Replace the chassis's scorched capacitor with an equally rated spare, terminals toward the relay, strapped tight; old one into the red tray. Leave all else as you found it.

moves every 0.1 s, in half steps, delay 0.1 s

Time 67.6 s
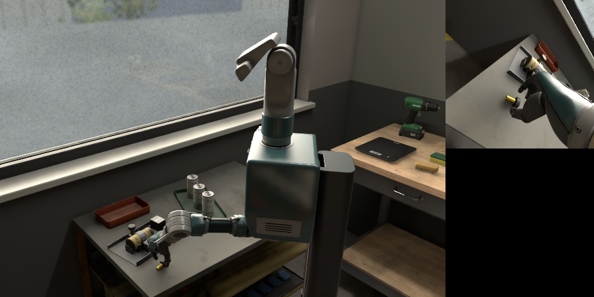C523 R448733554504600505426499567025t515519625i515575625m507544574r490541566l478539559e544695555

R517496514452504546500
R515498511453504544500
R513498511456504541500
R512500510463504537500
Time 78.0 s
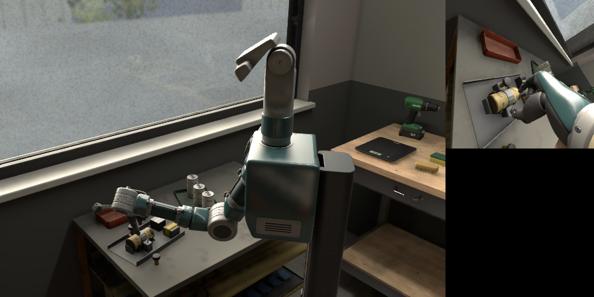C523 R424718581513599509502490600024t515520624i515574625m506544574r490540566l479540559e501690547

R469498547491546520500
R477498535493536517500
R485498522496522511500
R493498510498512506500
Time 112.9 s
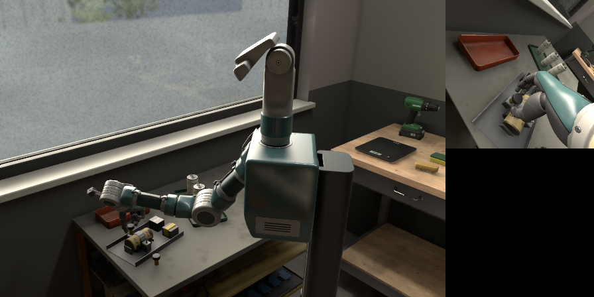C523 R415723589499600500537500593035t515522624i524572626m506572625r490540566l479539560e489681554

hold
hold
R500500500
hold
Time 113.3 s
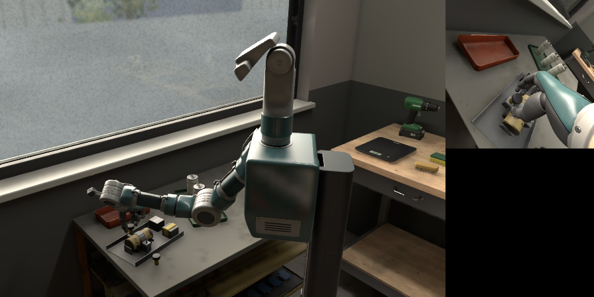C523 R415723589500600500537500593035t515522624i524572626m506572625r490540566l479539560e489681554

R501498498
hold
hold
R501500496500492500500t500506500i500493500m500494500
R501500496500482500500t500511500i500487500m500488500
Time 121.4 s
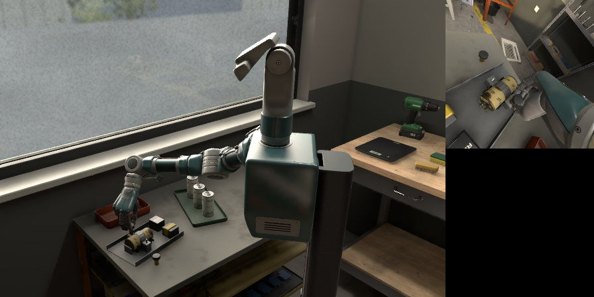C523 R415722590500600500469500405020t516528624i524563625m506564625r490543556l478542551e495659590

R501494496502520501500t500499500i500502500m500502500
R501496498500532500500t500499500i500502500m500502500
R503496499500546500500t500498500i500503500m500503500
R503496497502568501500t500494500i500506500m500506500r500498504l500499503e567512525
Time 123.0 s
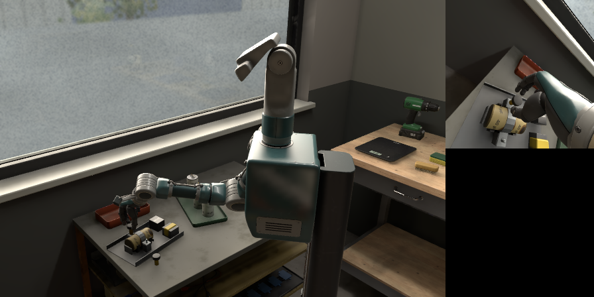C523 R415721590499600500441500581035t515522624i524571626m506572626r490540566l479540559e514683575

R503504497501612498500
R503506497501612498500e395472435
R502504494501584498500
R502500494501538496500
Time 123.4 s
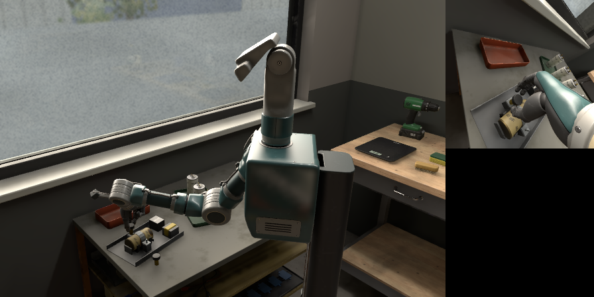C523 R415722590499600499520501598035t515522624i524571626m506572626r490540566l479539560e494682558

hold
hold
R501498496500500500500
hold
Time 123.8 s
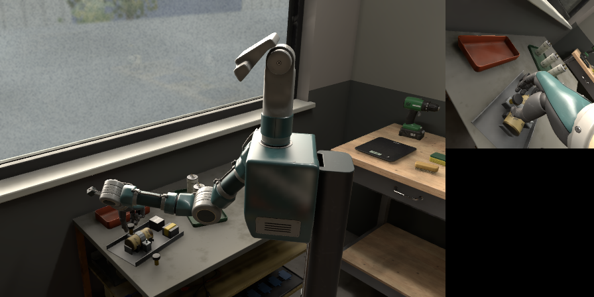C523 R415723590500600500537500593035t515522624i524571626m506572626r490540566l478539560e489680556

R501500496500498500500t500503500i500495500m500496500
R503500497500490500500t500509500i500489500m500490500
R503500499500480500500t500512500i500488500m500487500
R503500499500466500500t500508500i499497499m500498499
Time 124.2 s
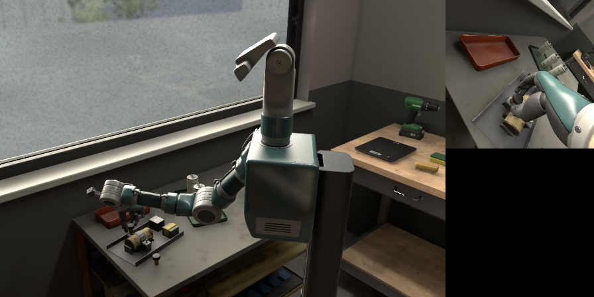C523 R415723590500600500534500594027t515525624i524567626m506568626r490540566l478539560e490681556

R501500496500448500500t501502499i499498498m500499498r500500499l500500499
R501500496500426500500t501508497i498496498m500497497r500500497l501500497
R503500497500410500500t501511496i499492498m500493497e579510561
R503498497498404499500r500500497l501501497
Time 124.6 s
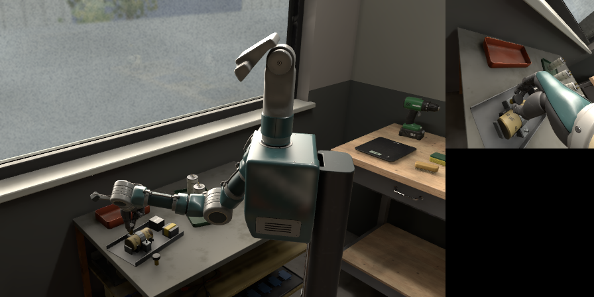C523 R415723590500600500496500600022t515529624i524565625m506566625r490540565l479539559e500684562

R503498497498402499500t501512497i499491498m499492498r500500497l501501497
R501498496500402500500r500500497
R501498496500402500500r500500497l500500498
R503498497498402499500r500500497l500500498e542450578
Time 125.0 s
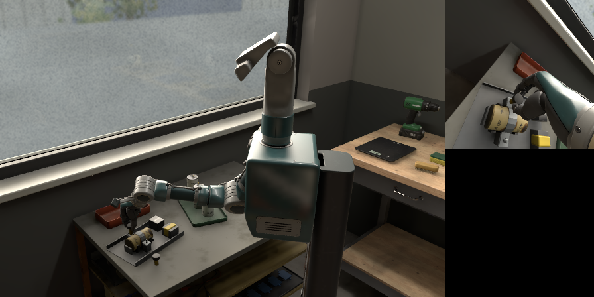C523 R415723590500600500431500572020t515529624i524564626m506565625r490540561l479540555e516682577

R503496497498404499500
R504496501498408499500r500501497l500501498
R504496501498412499500
R502494501498414499500
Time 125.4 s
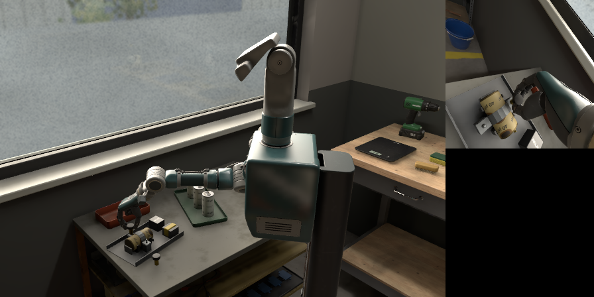C523 R415723590501600501400501508020t515529624i524563626m506564625r490540558l479540553e522671592

R502494501498416499500
R502494501498438499500t501513496r499501499l500501499
R501496498497470501500
hold
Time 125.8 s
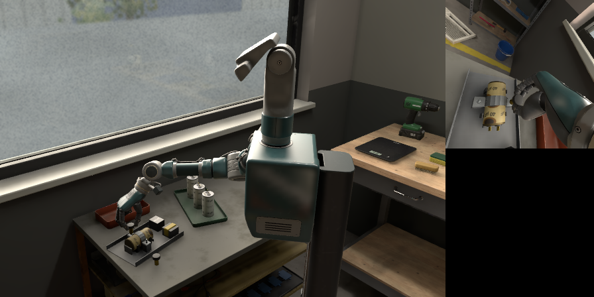C523 R415722590500600500412500453020t515529624i524563626m506564625r490541557l479541551e517664596

Rt500509498i499495499m501496499r500502499
R503498499
hold
hold
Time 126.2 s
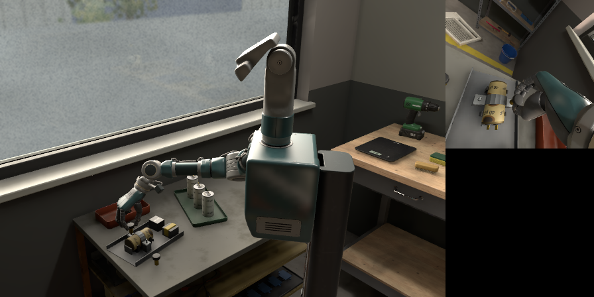C523 R415722590500600500414499449021t514528624i524563626m506565626r490543556l478542551e516664596

R504498501
hold
hold
R503496499t502511497i499494498m499495498
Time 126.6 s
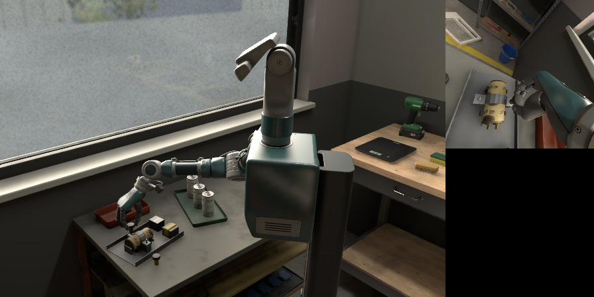C523 R415722590500600499414499449021t514528624i524563626m507565626r490543555l478542551e516664596

R503490499t502509497i499495498
R503480499t502510497
R503472499
R498470499501502498500t501509498
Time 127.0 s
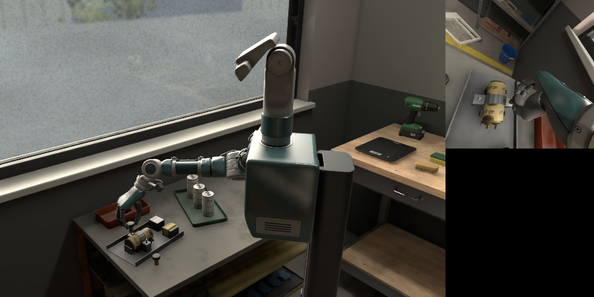C523 R415720590499600500414499449020t515529624i524563626m506565626r490543555l478542551e516663597

R475478507501506498500
R453486515500508500500
R440496519500512500500
R439506521502514501500
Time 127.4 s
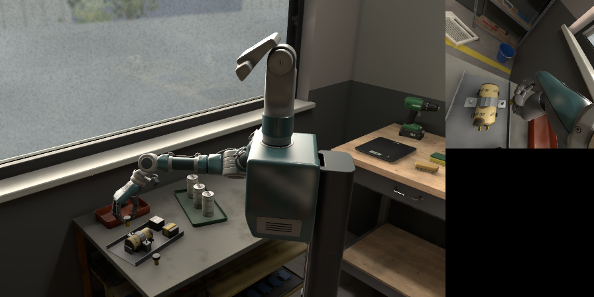C523 R410715593500600500412500453021t515528624i524563625m506564626r490543555l478542551e511662596

R448524517502514501500t501511498
R462540513501516503500t501512497i499494498
R481552507501516503500t501513496i499493498m500494498
R495554503502514501500t501514496
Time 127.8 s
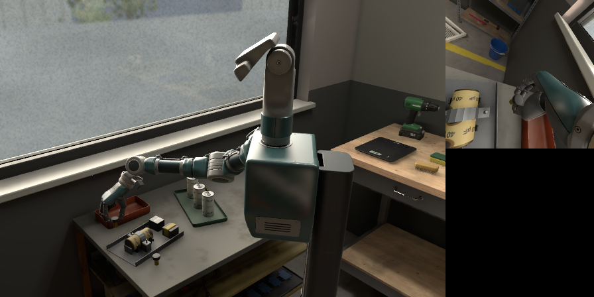C523 R398721596500600500407500462020t514529624i524563625m506565626r490543555l478542551e499663590

R501546498500510500500
R501530496500506500500t501509498i499495499m500496499
R503514497502504501500m500496498
hold
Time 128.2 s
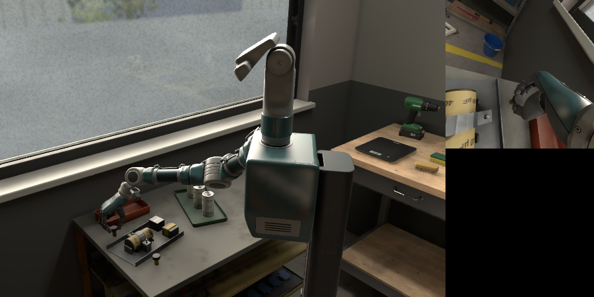C523 R397731597500600499405500470020t514529624i524563626m506565626r490543555l478542551e497665586

hold
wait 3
R501496496
hold
R501496496
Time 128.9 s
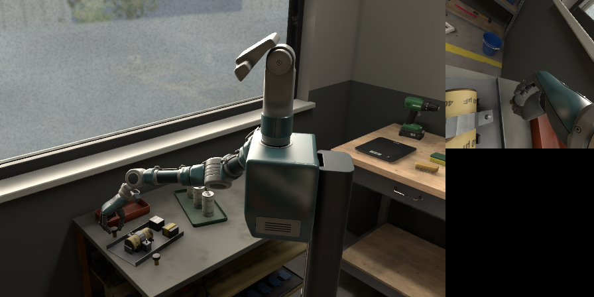C523 R397731597500600500404500471020t514528624i524563626m506565625r490543555l478542551e498666586

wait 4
R503502497
R503506497
R503506497
R501506498
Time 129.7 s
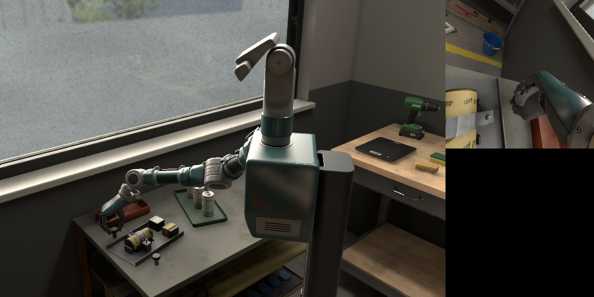C523 R397732597500600500404500471020t514528624i524563626m506565625r490543555l478542551e497666585

R501506498
R503498497
Rt502511497
hold
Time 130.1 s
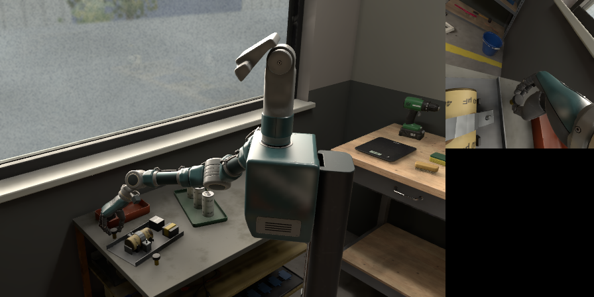C523 R397733597500600500404500471020t514528624i524563626m506565625r490543555l478542551e497666585

hold
Ri499494498
hold
hold
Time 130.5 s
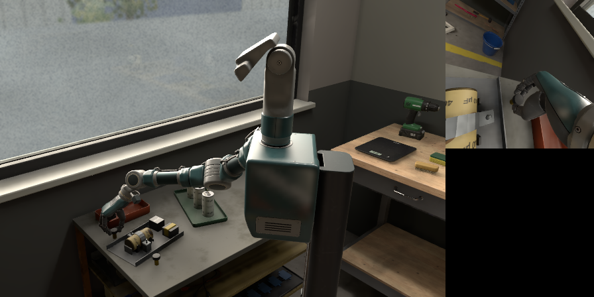C523 R397733597500600500404500471020t514529624i524563626m506565625r490543555l478542551e497666585

Rt501505499i500497500m500498500
Rt500499500i500500501m500501500
Ri500501500
Rt500498500i500502500m500502500
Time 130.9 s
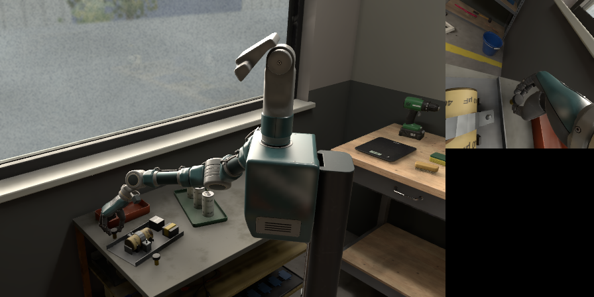C523 R397733597500600500404500471022t514528624i524564626m506566626r490543555l478542551e497666585

Rt500498500i500503499m500502500
Rt500497500i500504500m500504500
R501496496t500494500i499509500m500506500r500499502l500499501
Rt501495500i499507500r500498506l500498505
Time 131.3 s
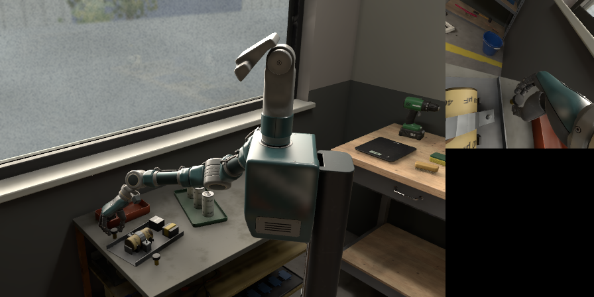C523 R397733597500600500404500471027t514525624i524567626m506568625r490543555l478542551e497666585

Rr500498504l500498504
Rr500498507l501499506
hold
Rr500499505l501500504
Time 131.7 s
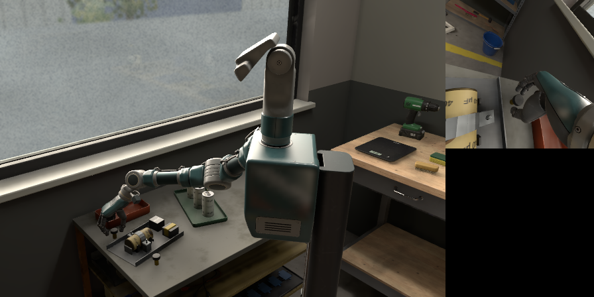C523 R397733597500600500404500471038t515521624i523574626m506573625r490541561l478539556e497666585

Rr500500502
hold
R503492497500496500500
R503482497500492500500
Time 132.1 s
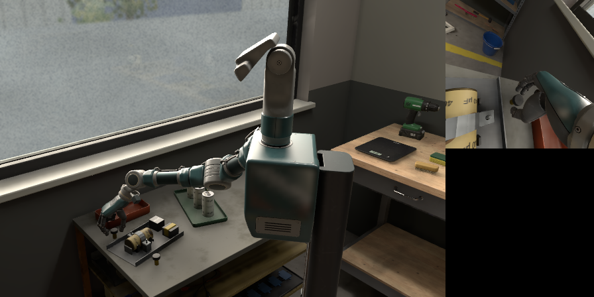C523 R397733597500600500405500470038t515521624i523574626m506573625r490540566l479539559e497666585

R503462499500484500500
R503442497500472500500
R518436489500464500500
R541440477500458500500
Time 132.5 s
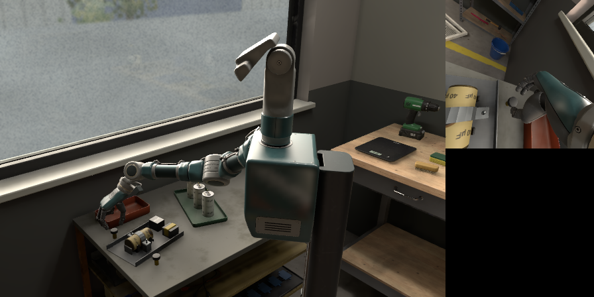C523 R398724596500600500410500455038t515521624i523574626m506573625r490540566l479539559e496663587

R565458466498456499500
R581482456498460499500
R583500455501466498500
R576502459501470498500
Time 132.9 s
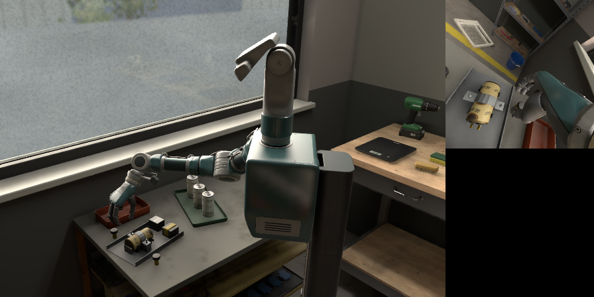C523 R412717589500600500428500431038t515521624i523574626m506573625r490540566l479539559e506663593

R559502466498478499500
R539502477498486499500
R523502488
hold
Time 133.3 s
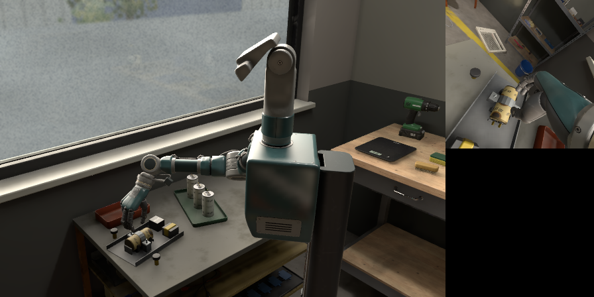C523 R423717584500600500439500421038t515521624i523574626m506573625r490540566l479539559e516663596

R503500497
R501498496500498500500
hold
R501498496500500500500
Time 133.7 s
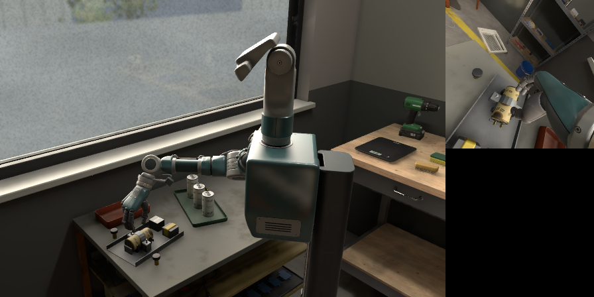C523 R423717584500600500440500420038t515521624i523574626m506573625r490540566l479539559e516663597

Rt500498500i500502500m500499499
Rt500491502i499510502m499488493
Rt500480502i496522501m499478478
Rt500473499i495527498m500474460
Rt500477497i494520496m501485462
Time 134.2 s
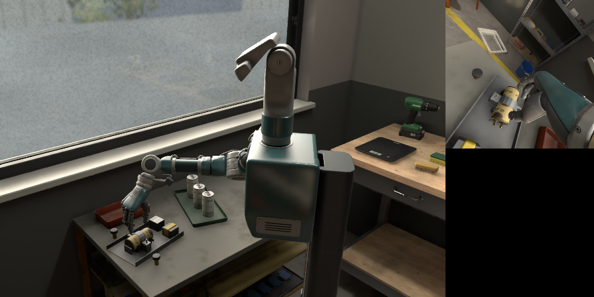C523 R423717584500600500439500421051t515506626i521591628m505555610r490540566l479539559e516663597

Ri495510497m501494474
Rm501497491
Rm500499495
Rt500502501
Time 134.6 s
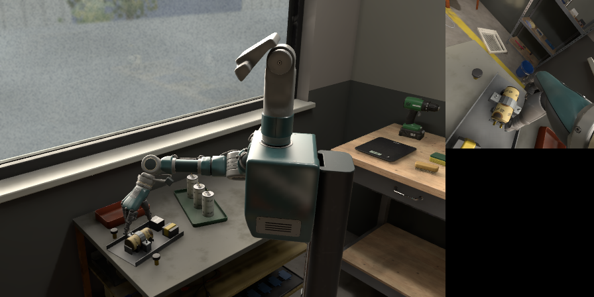C523 R423717584500600500439500421071t515488623i515606624m506543577r490540566l479539559e516664597

R503502499t500510501i500495501
R503504499t500515501i500489502
R503506499i500489501
R501508498i500487495
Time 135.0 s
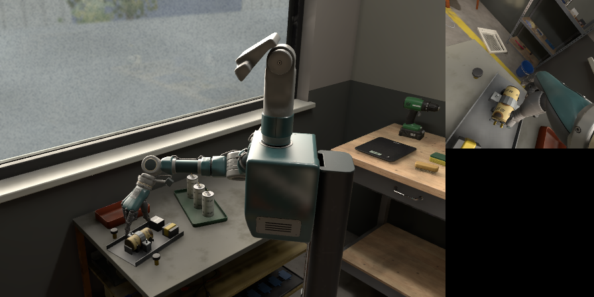C523 R423718584500600500439500421057t515498624i515597625m506544574r490540566l479539559e516664596

R501508496i500489490
R503506497t500500497i500488484
R503508499t500504494i501489487
R503508499t501510486i501490492
